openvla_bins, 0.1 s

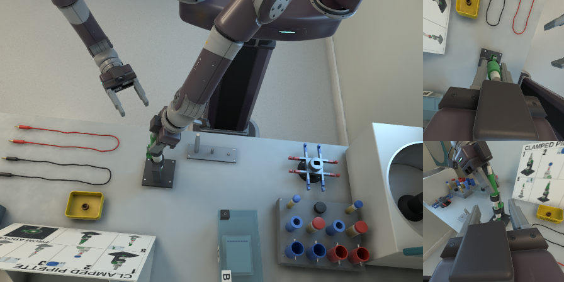R -226 -101 961, 51 83 -22, -84 43 -32, 64. L -157 6 927, -49 43 76, -1 -88 48, 29. Base. Camera 1809, 8 -48 -88

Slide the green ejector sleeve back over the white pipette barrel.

128 128 128 128 128 128 173 128 128 128 128 129 128 162 128 128 128
